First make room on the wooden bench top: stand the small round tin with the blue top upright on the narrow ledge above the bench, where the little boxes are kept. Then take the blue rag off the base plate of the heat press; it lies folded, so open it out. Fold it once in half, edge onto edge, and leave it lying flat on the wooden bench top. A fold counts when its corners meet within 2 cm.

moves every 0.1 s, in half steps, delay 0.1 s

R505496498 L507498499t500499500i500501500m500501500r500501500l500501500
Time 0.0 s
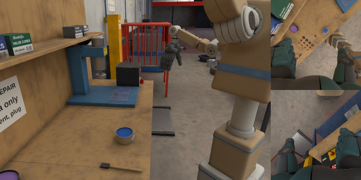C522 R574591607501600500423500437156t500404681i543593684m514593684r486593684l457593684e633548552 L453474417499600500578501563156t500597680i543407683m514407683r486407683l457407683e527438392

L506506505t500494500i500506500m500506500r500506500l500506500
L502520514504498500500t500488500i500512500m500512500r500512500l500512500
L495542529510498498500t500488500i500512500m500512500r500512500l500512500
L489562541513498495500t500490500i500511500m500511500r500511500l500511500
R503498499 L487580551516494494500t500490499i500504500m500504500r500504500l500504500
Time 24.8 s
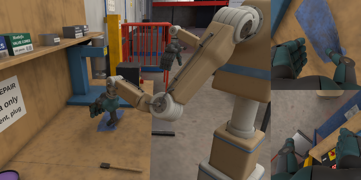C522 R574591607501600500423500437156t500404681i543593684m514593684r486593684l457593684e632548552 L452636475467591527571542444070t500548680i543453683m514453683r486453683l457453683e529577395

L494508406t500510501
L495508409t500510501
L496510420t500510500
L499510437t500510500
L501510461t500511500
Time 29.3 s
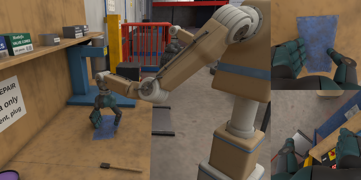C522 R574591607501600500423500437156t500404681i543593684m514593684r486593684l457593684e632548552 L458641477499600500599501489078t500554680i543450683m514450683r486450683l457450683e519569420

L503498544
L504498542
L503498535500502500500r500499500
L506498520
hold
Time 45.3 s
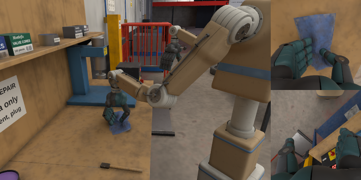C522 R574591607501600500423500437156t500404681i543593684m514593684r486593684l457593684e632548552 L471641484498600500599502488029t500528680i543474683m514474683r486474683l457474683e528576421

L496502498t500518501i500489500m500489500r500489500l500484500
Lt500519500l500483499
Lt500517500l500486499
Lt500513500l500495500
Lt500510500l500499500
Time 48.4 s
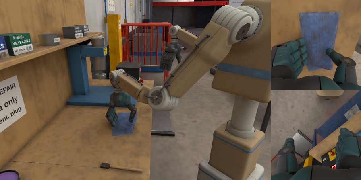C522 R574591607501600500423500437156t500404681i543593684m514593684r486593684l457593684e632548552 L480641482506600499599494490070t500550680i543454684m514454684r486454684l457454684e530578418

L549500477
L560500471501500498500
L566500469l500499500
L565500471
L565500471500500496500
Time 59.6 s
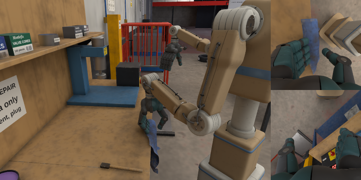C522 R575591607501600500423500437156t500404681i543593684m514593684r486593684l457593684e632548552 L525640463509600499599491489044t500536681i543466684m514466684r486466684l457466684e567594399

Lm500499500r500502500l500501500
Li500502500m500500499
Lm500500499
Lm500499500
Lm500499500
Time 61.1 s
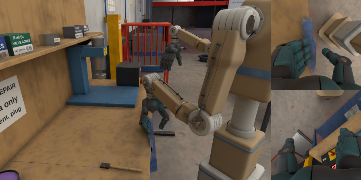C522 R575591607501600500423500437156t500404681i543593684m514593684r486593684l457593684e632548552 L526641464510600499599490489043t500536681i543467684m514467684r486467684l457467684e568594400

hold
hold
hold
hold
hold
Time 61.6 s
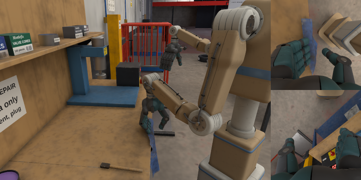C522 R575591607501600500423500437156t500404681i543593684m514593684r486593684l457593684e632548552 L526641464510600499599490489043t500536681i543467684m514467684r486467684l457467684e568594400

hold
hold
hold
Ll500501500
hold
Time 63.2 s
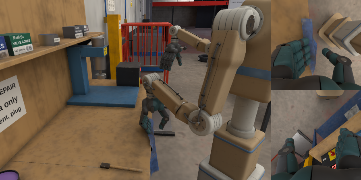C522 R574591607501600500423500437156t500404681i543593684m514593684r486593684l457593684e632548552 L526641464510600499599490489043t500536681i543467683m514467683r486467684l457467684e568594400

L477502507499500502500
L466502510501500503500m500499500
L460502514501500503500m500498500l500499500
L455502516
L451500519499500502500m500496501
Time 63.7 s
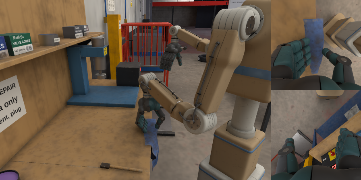C522 R575591607501600500423500437156t500404681i543593684m514593684r486593684l457593684e632548552 L519641466508600499599492489041t500536681i543469683m514469683r486469683l457469683e562593401

L448500520i500498501r500498501l500497501
L448500520
L451500519i500497501m500496501
L451500519m500496501r500499500l500498500
L448500520
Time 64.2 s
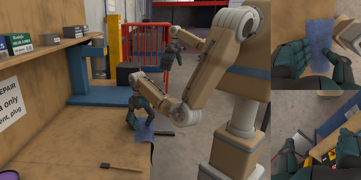C522 R574591607501600500423500437156t500404681i543593684m514593684r486593684l457593684e632548552 L506641472507600499599493488042t500536681i543468683m514468683r486468683l457468683e549589406

L448502520i500498500m500496500
L449500518i500498500l500499500
L448500515
L443500513m500496501
L440500509
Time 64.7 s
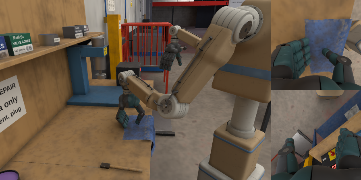C522 R574591607501600500423500437156t500404681i543593684m514593684r486593684l457593684e632548552 L490641478507600499599493488043t500536681i543468683m514468683r486468683l457468683e535582414

L449500504
L460500501i500498501
L479500499
hold
hold
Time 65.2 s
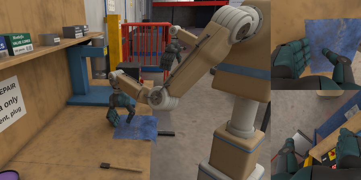C522 R574591607501600500423500437156t500404681i543593684m514593684r486593684l457593684e632548552 L479641480507600499599493488043t500536681i543467683m514467683r486467683l457467683e529578417

hold
L502500496500498500500
hold
hold
hold
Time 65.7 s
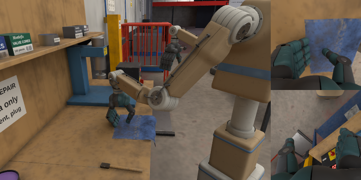C522 R574591607501600500423500437156t500404681i543593684m514593684r486593684l457593684e632548552 L479641480507600500599493489044t500536681i543467684m514467684r486467684l457467684e529578417

hold
hold
hold
Lm500497501
hold
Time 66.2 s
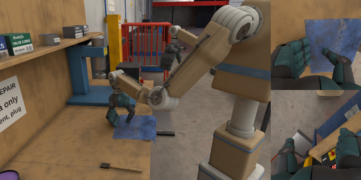C522 R574591607501600500423500437156t500404681i543593684m514593684r486593684l457593684e632548552 L479641480507600500599493489044t500536681i543467684m514467684r486467684l457467684e529578417

hold
hold
Ll500501500
L496500498i500499500
L483500499
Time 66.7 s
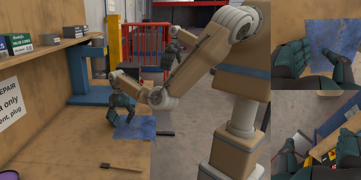C522 R574591607501600500423500437156t500404681i543593684m514593684r486593684l457593684e632548552 L479641480507600500599493489044t500536681i543467684m514467684r486467684l457467684e529578417

L471500500500502500500
L466500502m500498501
L471494501t500502500i500497500m500495501r500498500l500498500
L486476498
L508460493499500502500m500495501
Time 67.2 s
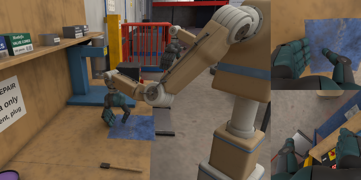C522 R574591607501600500423500437156t500404681i543593684m514593684r486593684l457593684e632548552 L471640481507600499599493488045t500537681i543466684m514466684r486466684l457466684e524573420

L537458478500500509500i500499500m500499500
L564468459502500514500
L583480447503500517500i500501500
L592488442502498519500m500501500
L597494440501498521500
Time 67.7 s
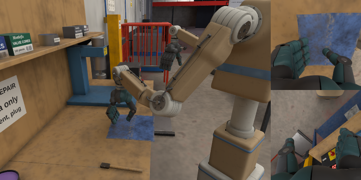C522 R575591607501600500423500437156t500404681i543593684m514593684r486593684l457593684e633548552 L482633473497600501599503488047t500538681i543465684m514465684r486465684l457465684e533581406

L595498441501500521500
L596502439500500518500
L595502441500500518500
L592502442500498518500
L582502448501498516500
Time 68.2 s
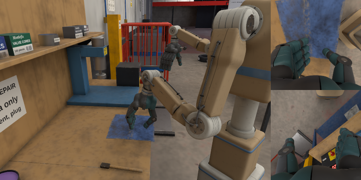C522 R574591607501600500423500437156t500404681i543593684m514593684r486593684l457593684e632548552 L507632457478597503597523489047t500538681i543465684m514465684r486465684l457465684e568592390

L564502459500500513500
L539502474498500508500
L517500488
hold
hold
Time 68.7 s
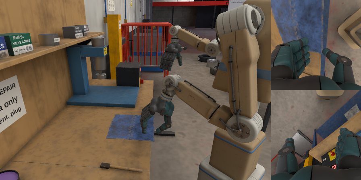C522 R575591607501600500423500437156t500404681i543593684m514593684r486593684l457593684e632547552 L521633448468595504594532489047t500538681i543465684m514465684r486465684l457465684e599592389

hold
hold
hold
L502498496
hold
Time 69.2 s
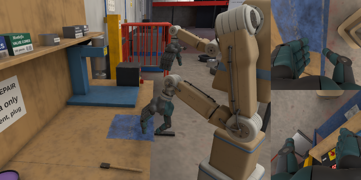C522 R575591607501600500423500437156t500404681i543593684m514593684r486593684l457593684e632548552 L521633448468595504594532489047t500538681i543465684m514465684r486465684l457465684e599592389

hold
L503510499
L503524499
L503534499
L501536498
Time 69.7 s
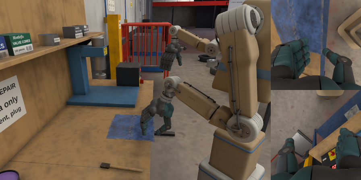C522 R575591607501600500423500437156t500404681i543593684m514593684r486593684l457593684e632548552 L521637448468595503594532489047t500538681i543465684m514465684r486465684l457465684e600591389

L501534498
L501526498t500498500i500503500m500503500r500503500l500503500
L501514498501500503500t500495499
L498502499t500497500
L498496499501500503500t500496499i500502499m500502499r500502499l500502499
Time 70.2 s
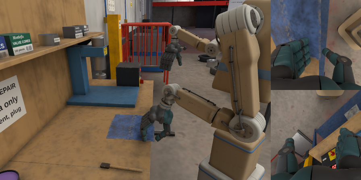C522 R574591607501600500423500437156t500404681i543593684m514593684r486593684l457593684e632548552 L521644448468595503594533489044t500537680i543467684m514467684r486467684l457467684e602591388

L496494500t500489497i500505499m500505499r500505499l500505499
Lt500496500i500504500m500504500r500504500l500504500
L496496498499500497500t500494499i500502500m500502500r500502500l500502500
L496494500498500490500t500501502
L493490501500500482500t500498501i500504500m500504500r500504500l500504500
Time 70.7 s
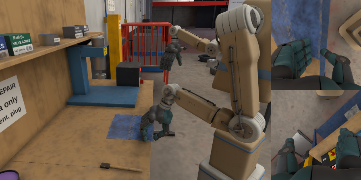C522 R575591607501600500423500437156t500404681i543593684m514593684r486593684l457593684e632548552 L520644448467594503594533489033t500530679i543471683m514471683r486471683l457471683e600591388

L492490498498500477500t500497501
L492492498497500474500t500496500
L494492499498500477500t500495500i500504500m500504500r500504500l500504500
L494492499499500479500t500495500i500504500m500504500r500504500l500504500
L494492499499500479500
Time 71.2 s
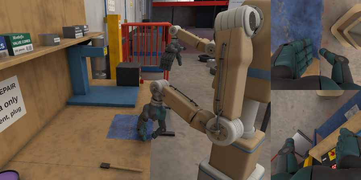C522 R574591607501600500423500437156t500404681i543593684m514593684r486593684l457593684e632548552 L517642448486599501598514489025t500527680i543476683m514476683r486476683l457476683e577592383

L494492499498500477500t500496500i500504500m500504500r500504500l500504500
L494494499499500484500t500495500i500504500m500504500r500504500l500504500
L496496500499500493500
L498498499t500496500i500504500m500504500r500504500l500504500
L498498499501500498500t500496500
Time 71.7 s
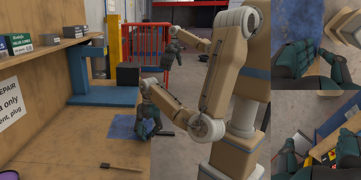C522 R574591607501600500423500437156t500404681i543593684m514593684r486593684l457593684e632548552 L515641448501600499599499489013t500520680i543482683m514482683r486482683l457482683e561589381

L498498499t500496501i500504501m500504501r500504501l500504501
L498498499t500496501i500504501m500504501r500504501l500504501
L500498500t500495500i500504500m500504500r500504500l500504500
Lt500494500i500505500m500505500r500505500l500505500
Lt500494500i500505500m500505500r500505500l500505500
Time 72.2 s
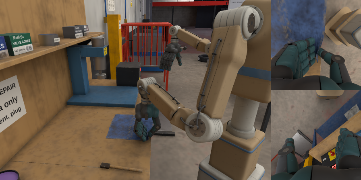C522 R574591607501600500423500437156t500404681i543593684m514593684r486593684l457593684e632548552 L514641448502600500599498489003t500516681i543487684m514487684r486487684l457487684e559588381

Lt500494500i500505500m500505500r500505500l500505500
Lt500496499i500505500m500505500r500505500l500505500
Lt500498499i500506500m500501500r500506500l500506500
L501498498t500491496i500504498m500504498r500504498l500504498
L501486498500500504500t500481491i500507496m500507496r500507496l500507496
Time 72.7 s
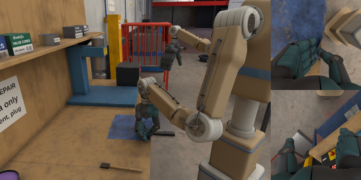C522 R574591607501600500423500437156t500404681i543593684m514593684r486593684l457593684e632548552 L514641448502600500599498489000t500514682i543491685m514491685r486491685l457491685e559588381

L503470499502500510500t500472485i500511494m500511494r500511494l500511494
L503450499502500514500t500470485i500512495m500512495r500512495l500512495
L496436498502500519500t500471485
L481436502501500521500t500472485
L467442504500500518500
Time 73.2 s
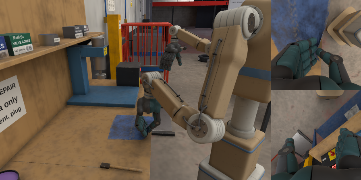C522 R574591607501600500423500437156t500404681i543593684m514593684r486593684l457593684e632548552 L513630448490599501599510489000t500512681i543493683m514493683r486493683l457493683e560588379

L455450505500500513500
L449460504502500510500
L442468506
L442474506500500500500
L452480504
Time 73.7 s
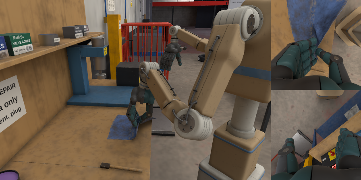C522 R574591607501600500423500437156t500404681i543593684m514593684r486593684l457593684e632548552 L500620450480598502597520489000t500512681i543493683m514493683r486493683l457493683e547582378

L465486503
hold
L498494499
hold
L503496499
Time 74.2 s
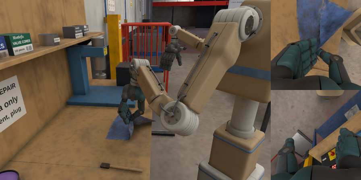C522 R574591607501600500423500437156t500404681i543593684m514593684r486593684l457593684e632548552 L492617451481598502598519489000t500512681i543493683m514493683r486493683l457493683e537577377

hold
hold
hold
L504496502
hold
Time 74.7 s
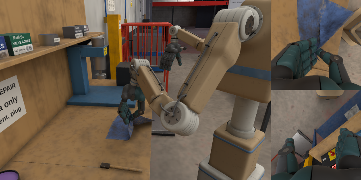C522 R574591607501600500423500437156t500404681i543593684m514593684r486593684l457593684e632548552 L492617451481598502598519489000t500512681i543493683m514493683r486493683l457493683e537577377

L503496499
hold
hold
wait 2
L486500498500502496500
L466504497498504490500
